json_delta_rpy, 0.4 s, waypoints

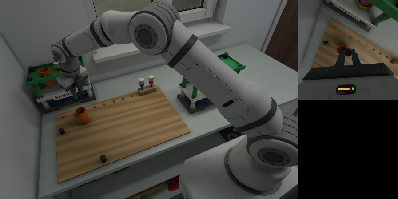R 605 463 161, 14 10 -98, 55 -83 0, 21. Base. Camera -70 375 674, 68 -25 -69, -38 -92 -5

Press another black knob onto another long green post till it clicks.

{"arm": {"position": {"x": -24.4, "y": -149.4, "z": 37.0}, "rotation": {"roll": -0.3, "pitch": 0.1, "yaw": -10.3}, "grip": 0.10}, "base": {"forward": -0.1, "left": 0.0, "turn_left": 0.0}}
